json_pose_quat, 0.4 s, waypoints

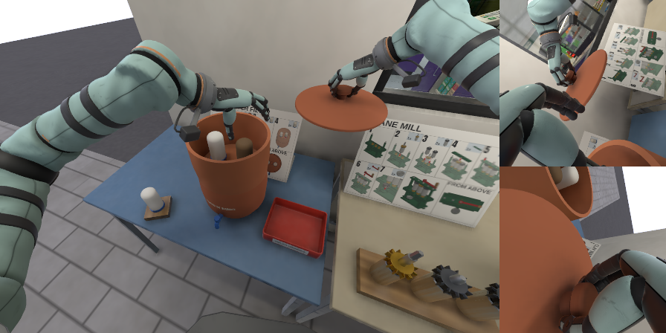R 691 -180 418, 43 -7 -90, 15 99 0, 23, tips 12 20 104, 17 56 105, 3 56 105. L 500 64 422, 32 -19 -93, -48 81 -33, 78, tips 13 6 104, 18 -84 105, 3 -85 105. Base. Head 8 38. Camera 156 11 653, 68 10 -72, 13 -99 -2
{"right": {"position": [0.691, -0.180, 0.418], "rotation": [0.223, 0.073, 0.972, -0.018], "gripper": 0.023, "thumb": [0.012, 0.020, 0.104], "index": [0.017, 0.056, 0.105], "middle": [0.003, 0.056, 0.105]}, "left": {"position": [0.500, 0.064, 0.422], "rotation": [0.129, -0.275, 0.942, -0.140], "gripper": 0.078, "thumb": [0.013, 0.006, 0.104], "index": [0.018, -0.084, 0.105], "middle": [0.003, -0.085, 0.105]}, "base": [0.000, 0.000, 0.000], "head": [0.131, 0.662]}

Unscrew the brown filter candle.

{"right": {"position": [0.690, -0.179, 0.421], "gripper": 0.008, "thumb": [0.012, 0.041, 0.098], "index": [0.017, 0.039, 0.099], "middle": [0.003, 0.048, 0.102]}, "left": {"position": [0.519, 0.071, 0.406], "rotation": [0.108, -0.141, 0.980, -0.088], "gripper": 0.051, "thumb": [0.013, -0.008, 0.105], "index": [0.018, -0.074, 0.106], "middle": [0.003, -0.079, 0.105]}, "head": [0.134, 0.661]}
